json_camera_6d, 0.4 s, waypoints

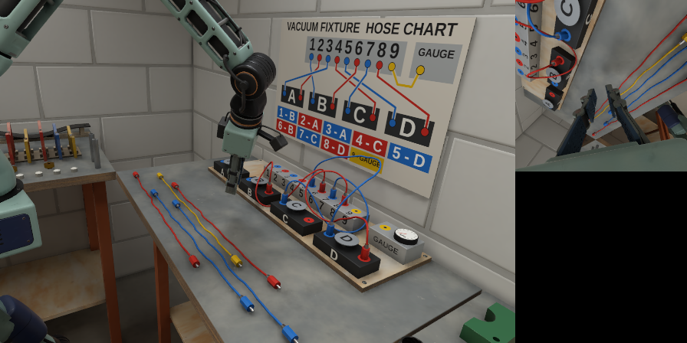R -56 23 830, -17 70 70, -23 66 -72, 23. Base. Camera 1287, 6 -93 -36
{"arm": {"position": [-0.056, 0.023, 0.830], "rotation": [0.958, 0.285, -0.045, -0.230, 0.658, -0.717], "gripper": 0.023}, "base": [0.000, 0.000, 0.000]}

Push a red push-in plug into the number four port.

{"arm": {"position": [-0.126, 0.017, 0.906], "rotation": [0.708, 0.703, -0.075, -0.577, 0.514, -0.635], "gripper": 0.023}, "base": [0.000, 0.000, 0.000]}
